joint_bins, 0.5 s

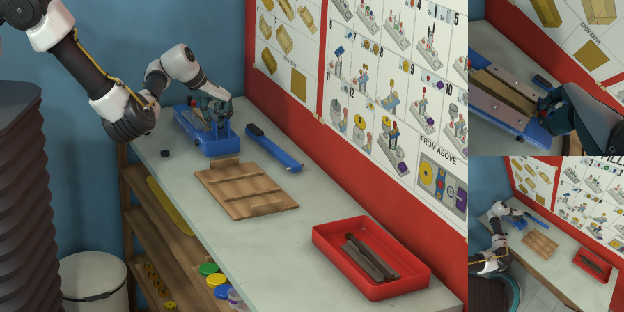R joints 5 33 92 0 -79 64, 431 -515 79, 0 0 -100, 48 -88 0, 10, tips 15 33 124, 24 59 125, 6 57 125, -10 41 58, -21 41 52. Torso joints 431. Base. Camera -1464 -777 859, 90 10 -42, 11 -99 0

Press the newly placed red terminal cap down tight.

129 132 136 132 120 126 27 127 122 130 128 131 129 128 131 129 128 129 127 128 128 128 128 128 128 128
